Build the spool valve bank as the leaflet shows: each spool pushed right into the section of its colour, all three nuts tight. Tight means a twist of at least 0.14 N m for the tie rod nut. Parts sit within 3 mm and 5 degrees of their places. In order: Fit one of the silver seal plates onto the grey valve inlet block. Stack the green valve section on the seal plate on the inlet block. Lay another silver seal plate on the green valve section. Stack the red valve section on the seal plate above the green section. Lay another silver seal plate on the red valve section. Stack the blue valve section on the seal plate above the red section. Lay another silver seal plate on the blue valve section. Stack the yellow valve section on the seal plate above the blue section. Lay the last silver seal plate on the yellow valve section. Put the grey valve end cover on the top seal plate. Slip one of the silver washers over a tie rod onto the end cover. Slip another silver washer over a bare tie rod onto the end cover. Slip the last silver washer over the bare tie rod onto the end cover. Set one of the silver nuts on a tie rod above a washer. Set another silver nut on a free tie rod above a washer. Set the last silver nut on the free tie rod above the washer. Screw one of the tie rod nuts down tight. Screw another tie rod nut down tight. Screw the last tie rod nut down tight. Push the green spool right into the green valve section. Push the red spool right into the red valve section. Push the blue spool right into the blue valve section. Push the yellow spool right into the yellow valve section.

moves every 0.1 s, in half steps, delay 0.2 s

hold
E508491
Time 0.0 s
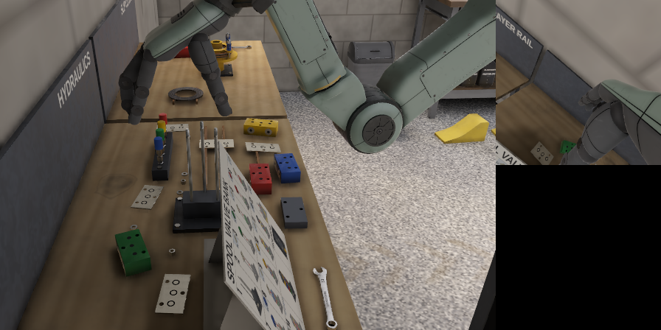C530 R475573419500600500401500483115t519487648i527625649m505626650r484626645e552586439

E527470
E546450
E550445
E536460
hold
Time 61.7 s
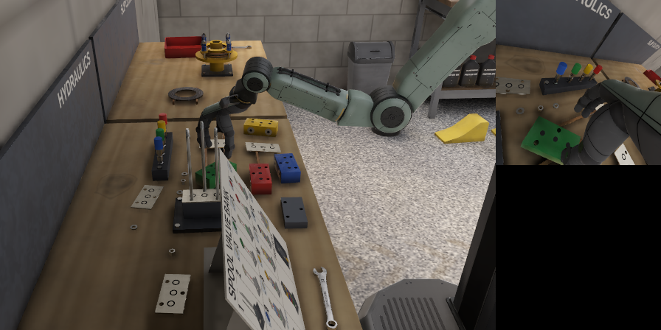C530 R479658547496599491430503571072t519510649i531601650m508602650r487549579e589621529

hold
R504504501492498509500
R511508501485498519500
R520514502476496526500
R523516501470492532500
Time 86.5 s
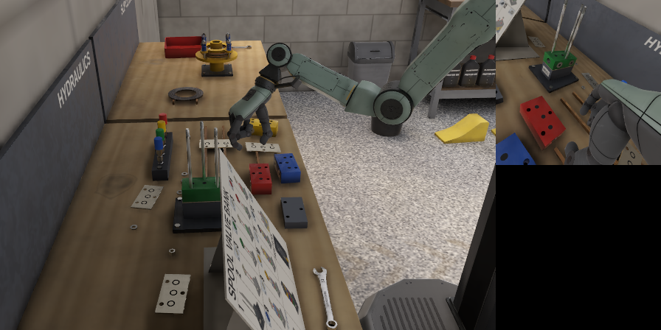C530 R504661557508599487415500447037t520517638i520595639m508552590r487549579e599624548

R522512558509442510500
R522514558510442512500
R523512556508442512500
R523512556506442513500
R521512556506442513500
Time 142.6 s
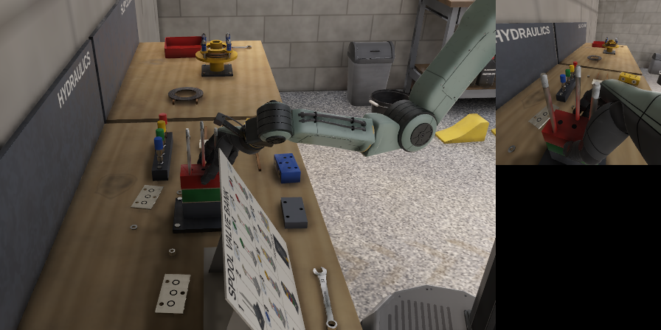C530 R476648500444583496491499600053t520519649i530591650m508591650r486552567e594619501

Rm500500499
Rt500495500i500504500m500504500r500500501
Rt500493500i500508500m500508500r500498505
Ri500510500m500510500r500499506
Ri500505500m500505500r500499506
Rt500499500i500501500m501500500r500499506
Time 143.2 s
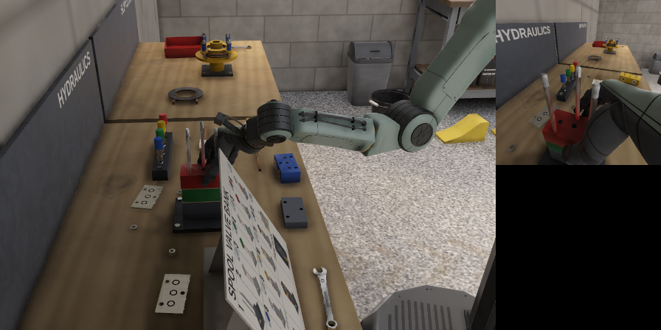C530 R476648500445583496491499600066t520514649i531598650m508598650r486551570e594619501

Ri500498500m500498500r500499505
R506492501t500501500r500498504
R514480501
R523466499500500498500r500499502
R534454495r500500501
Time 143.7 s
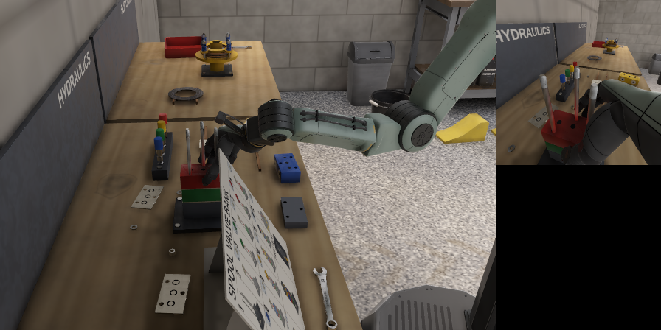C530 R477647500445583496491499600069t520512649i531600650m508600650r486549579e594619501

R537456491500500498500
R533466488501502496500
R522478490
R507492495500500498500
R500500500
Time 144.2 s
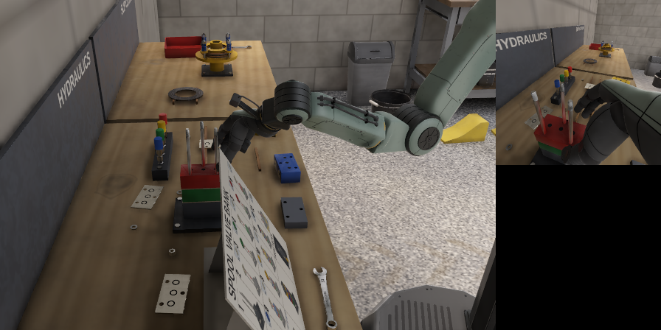C530 R486636498446584496492499600068t520513649i531600650m508600650r486548580e597621500

hold
hold
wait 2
R498502500
hold
hold
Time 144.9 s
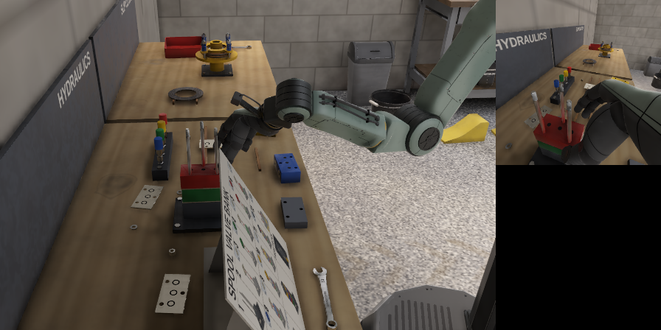C530 R486636498447585497492499600068t520513649i531600650m508600650r486548580e597621500

hold
Rt500499500i500501500m500499500
Rt500494501i498507502m499487497
Rt500485501i494516501m499463475
Rt500479499i493520499m500457453
Rt500482498i493516497m501471449
R500500500t500489498i494508497m501489472
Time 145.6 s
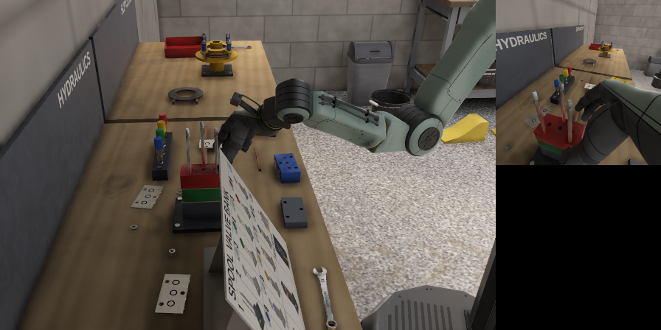C530 R486636498447585497492499600071t520508649i529606651m507591647r486548580e597621500

Rm501496490
Rm500500495
Ri500504499m500501495
R505500513t500503501i500498500
R515502536t500507501i500494500
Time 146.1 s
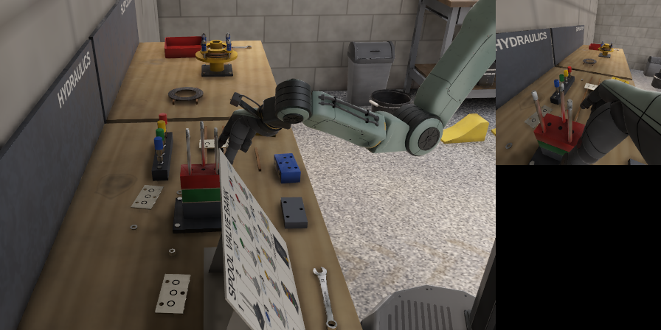C530 R486636498447585497492499600080t519487647i520620650m508551593r486548580e597621500

R521510566t500510501i500491500
R524516591498502502500t500510500i500493499
R521522608t500510500i500493499
R518528614t500510500i500491500
R513532615t500510500i500490496
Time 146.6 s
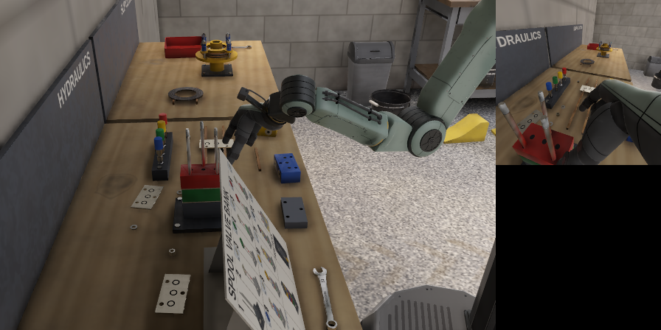C530 R490638511447584496492500600065t520497649i520611650m508553590r486548580e603625507

R509534616500502502500t500510496i500489490
R503536615t500510489i500495493
R499540614t500505494i500498494
R497542614t500501497
R493544613502502502500t500502498i500499500
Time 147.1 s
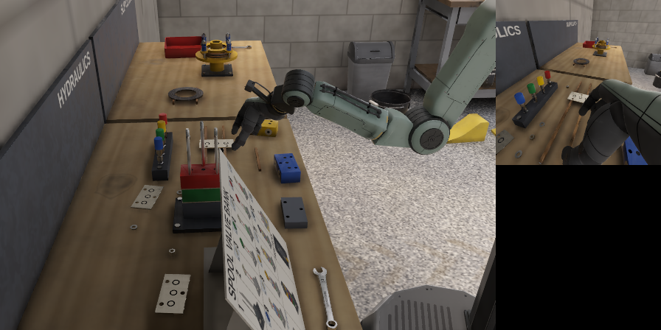C530 R493647543446584495493501600040t520514644i520595642m508553590r486548580e611630519

R489546612t499502497i500500499
R487548612t500501497
R485546605i500500499
R482544596502502502500
R482540578
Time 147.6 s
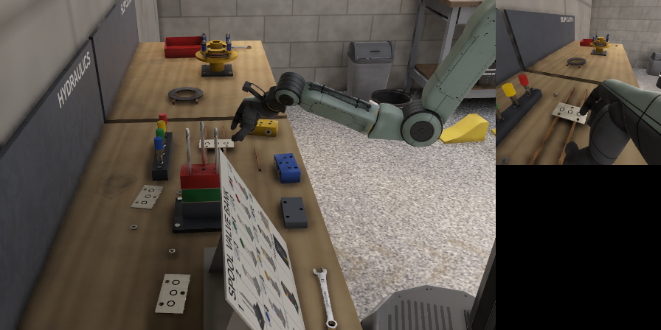C530 R490660575445584496493501600037t519518639i520595639m508553590r486548580e610630530

R483532554
R488522530
R494510511
hold
hold
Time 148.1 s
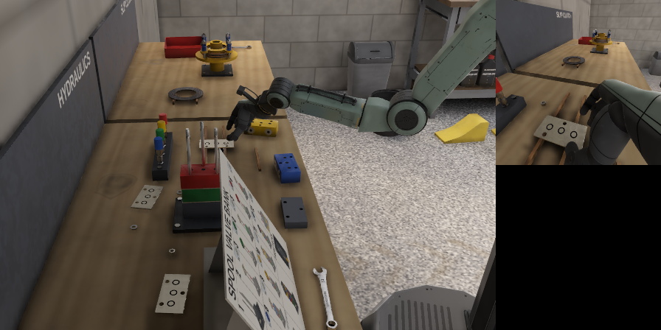C530 R486669593444583496494501600037t520517638i520595639m508553590r486548580e605626537

hold
hold
R488512500
R476524497500502500500
R474530499
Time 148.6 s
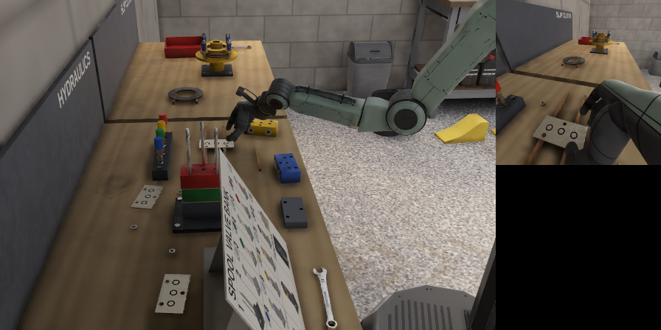C530 R486670594444583497494500600037t520517638i520595639m508553590r486548580e604626537

R476532499
R484530499
R492526498
R496518499
R500514500
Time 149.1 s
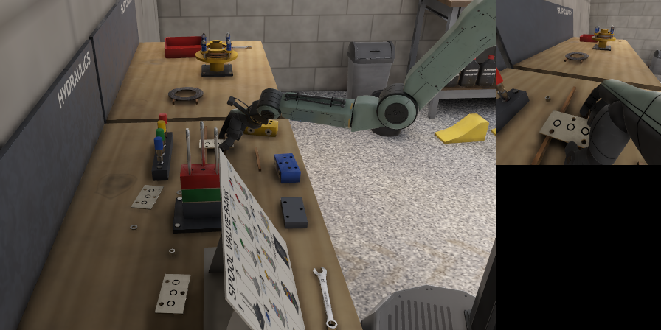C530 R480678593444583497495500600037t520517638i520595639m508553590r486548580e598622538

R502510500500500500500
hold
Rt498500500
Ri499501500
Rt497499500
hold
Rt498502497i500499497
Rt501505491i502495491
R504506499t501506491
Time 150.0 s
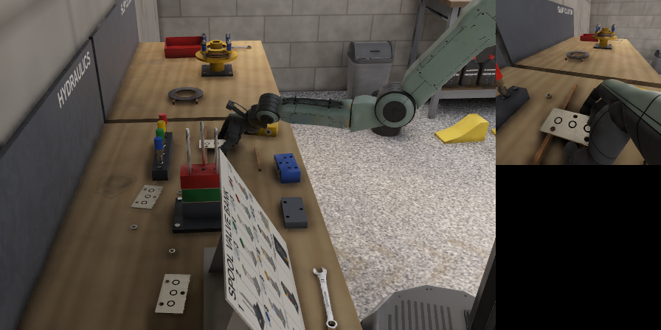C530 R479680593444583497495500600038t521517638i520595639m508553590r486548580e596621539

Rt499502498i500497497
Rt498508502i500491501m500500498r500500498
Rt500517500i502482498m500500496r500500496
Rt501527495i504474493
Rm500500496r500500496
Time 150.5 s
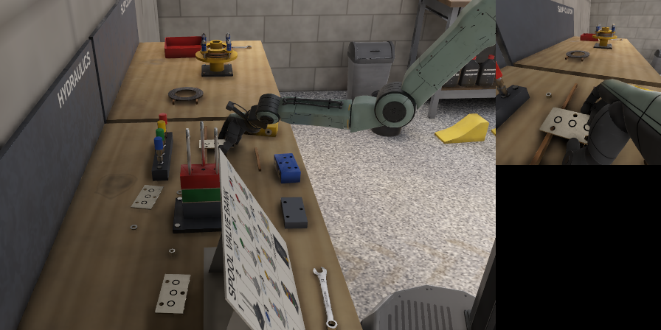C530 R479681593444583497495500600032t522521632i521592633m508553589r486548579e597621538

Rt501526491i504476490m500500496r500500497
Rm500500496r500500497
Rm500500496r500501497
R502504498
R502494498m500500496r500501497
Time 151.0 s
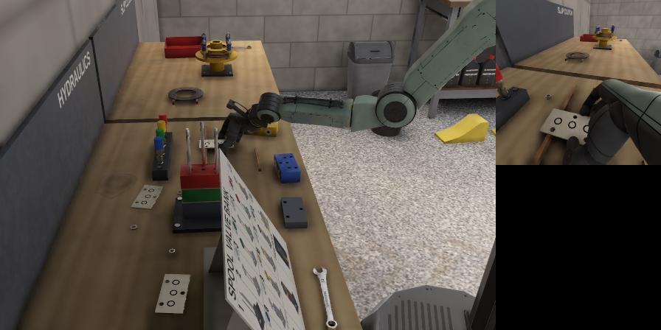C530 R479680593444583497495500600028t522524633i522589633m508553582r486548574e597621538

R500476500
R500458500m500501497r500501497
R500448500
R500452500
R500472500r500502499
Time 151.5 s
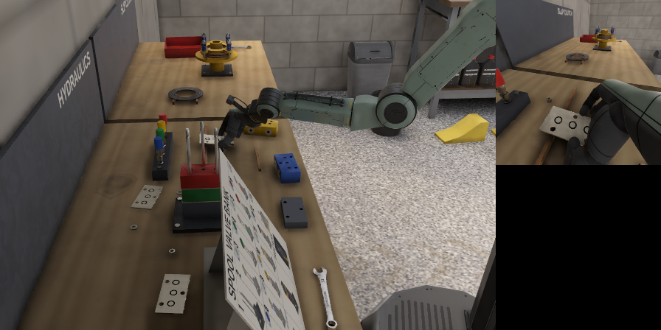C530 R479675593444583497495500600028t521524633i522589633m508553577r486550569e598622538

hold
R500500500
hold
R501494496
R502478482
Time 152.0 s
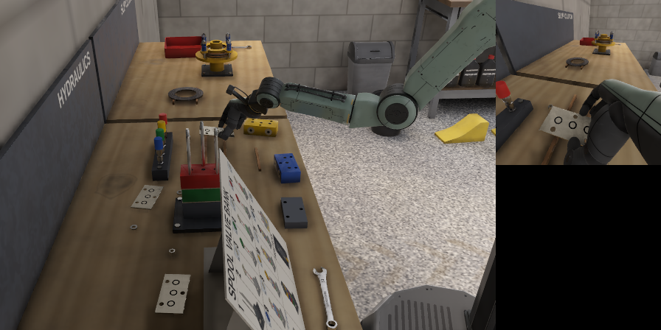C530 R479669593444583497495500600029t521524633i522589633m508554576r486552567e598622538

R503460464498500498500
R504440442499502496500
R505426425499502496500
R505418415t504525491m500500499
R506418409499500496500
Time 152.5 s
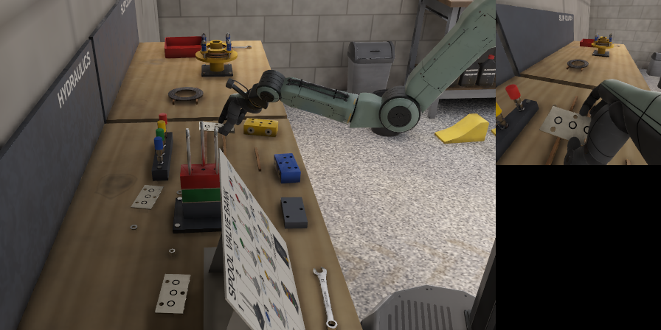C530 R480660586445584497495501600029t521524633i522589633m508554576r486552567e599623535

R505420407497500495500
R501422404497500495500
R500424402
R498426398499500496500
R498432398497500493500
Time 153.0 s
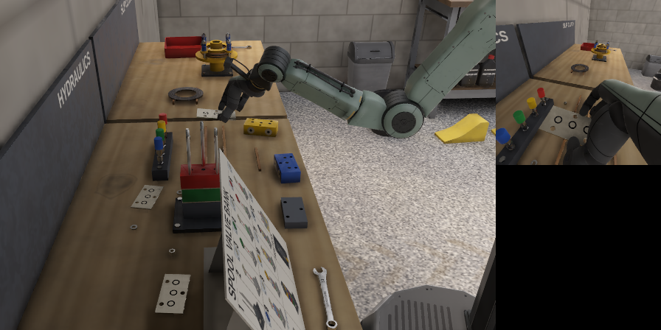C530 R481638561448585496496502600029t522523633i522589633m508554575r486552567e596623526

R495436395
R494440391499500496500
R492444388499500496500
R488454387499500494500
R486466387499498494500
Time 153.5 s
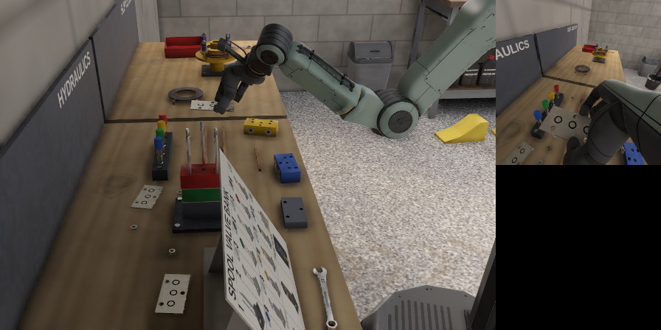C530 R481620532451587496497503600029t522523633i522589633m508554575r486552567e587616513

R486478399499498496500
R488492420499500496500
R490508449
R493520474498498498500
R498516491
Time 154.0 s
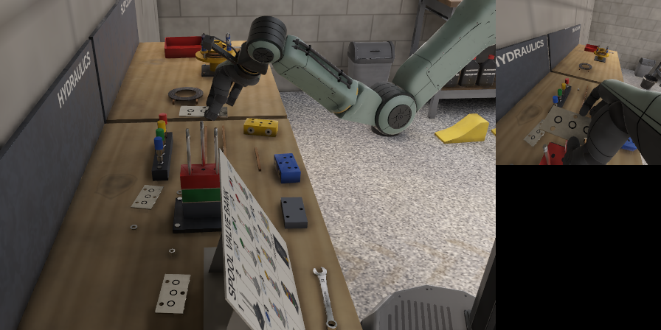C530 R478613504455589496497503600029t522523633i522589633m508554575r486552567e579606498

R500504498498500500500
hold
hold
R500500502
R500504502500496498500
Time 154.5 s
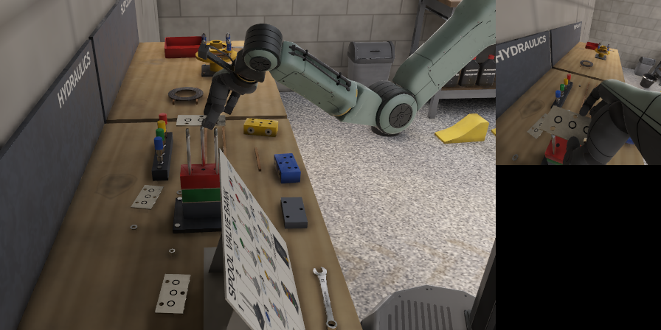C530 R477616500456590495497504600029t522523633i522589633m508554575r486552567e579605497

R500506502501494496500
R502506502
R502506500
R500506500
R500506500
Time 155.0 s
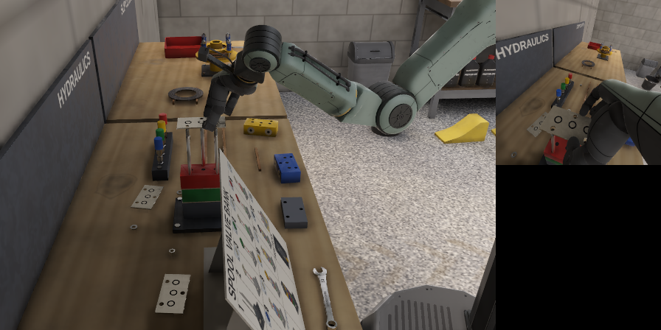C530 R477617500458591494494504600029t522523633i522589633m508554575r486552567e579606498

R502506500t503525491i503478491
R502506500
R500508500
R500510500
R500508500
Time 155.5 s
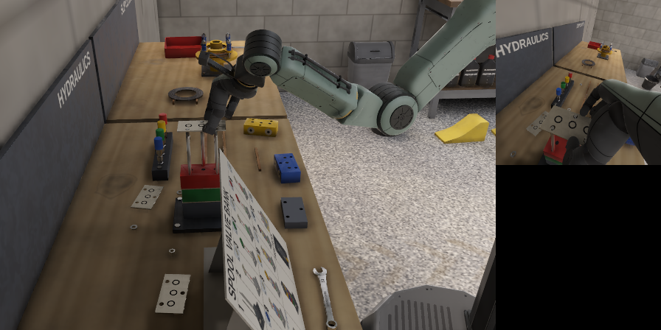C530 R477619500458591494494504600029t522523633i521589633m508554575r486552567e580607498

R500508500
R500508500
R500506500
R502506500
R502506500
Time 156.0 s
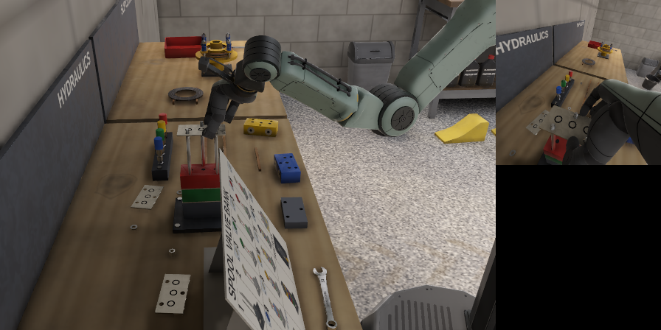C530 R477622500458591494494504600029t523523633i521589633m508554575r486552567e580607498

R500504500
R500504500
hold
hold
hold
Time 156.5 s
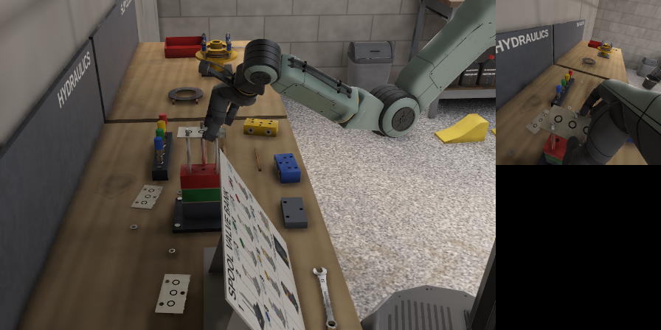C530 R477623500458591494494504600029t523523633i521589633m508554575r486552567e581608498

R502506500
R502514500
R500524500
R500532500
R500544500
R500554502
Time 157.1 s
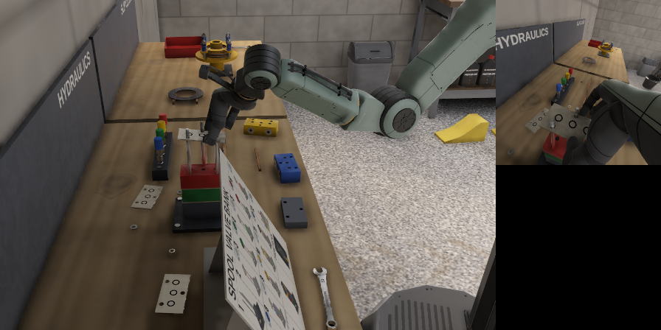C530 R477627500458591494494504600029t523524633i521589633m508554575r486552567e582609499

R500560502
R500556500
R500546500
R502538502
R500528502
